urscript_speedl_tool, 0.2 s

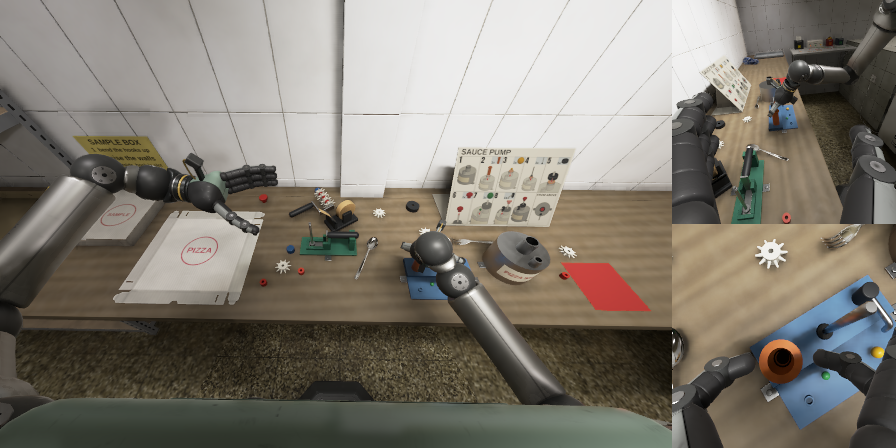R 280 604 389, 29 84 47, 87 -3 -49, 51, tips 0 -35 132, 23 101 131, 0 34 133, -23 101 131. L -164 342 363, 99 14 -8, -10 15 -98, 126, tips 0 76 145, 23 -74 147, 0 -74 147, -23 -74 147. Base. Camera 1559, 0 76 65, 100 0 0

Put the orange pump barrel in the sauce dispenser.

speedl(in_tool([-0.042, -0.004, 0.064, 0.00, 0.00, 0.00]), a=5) # right
rq_move(149) # right
set_thumb([0.000, 0.000, 0.000]) # right
set_index([0.000, 0.000, 0.000]) # right
set_middle([0.000, 0.000, 0.000]) # right
set_ring([0.000, 0.000, 0.000]) # right
speedl(in_tool([0.000, 0.000, 0.000, 0.00, 0.00, 0.00]), a=5) # left
rq_move(0) # left
set_thumb([0.000, 0.000, 0.000]) # left
set_index([0.000, 0.000, 0.000]) # left
set_middle([0.000, 0.000, 0.000]) # left
set_ring([0.000, 0.000, 0.000]) # left
set_base([0.000, 0.000, 0.00])
